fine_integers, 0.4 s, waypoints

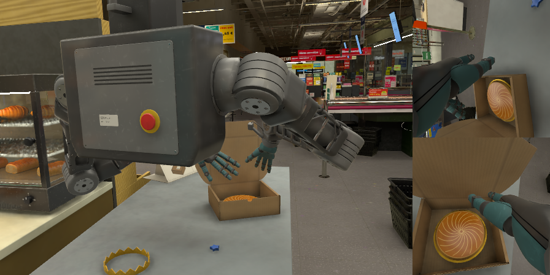R 586 -59 974, -31 28 -91, 95 18 -27, 49, tips 69 88 87, 34 146 94, 6 157 97, -22 145 97. L 455 69 1016, 65 9 -75, 13 97 23, 48, tips 69 -87 87, 34 -146 94, 6 -154 101, -23 -148 94. Base. Camera -644 -458 1344, 88 43 -17, 44 -90 -4
58617,-5927,97400,-17797,-20459,-140,4853,6863,8792,8668,3440,14557,9391,561,15733,9737,-2247,14533,9693,45547,6936,101583,2575,24248,2218,4784,6918,-8726,8698,3432,-14571,9375,570,-15448,10107,-2309,-14763,9367,0,0,0

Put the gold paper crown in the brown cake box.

58622,-5921,97422,-17801,-20464,-139,4899,6849,8815,8669,3451,14569,9379,554,15732,9744,-2290,14763,9399,42828,13701,98638,-5784,27021,930,4795,6911,-8724,8707,3442,-14558,9381,578,-15706,9727,-2314,-14764,9363,2,-4,2
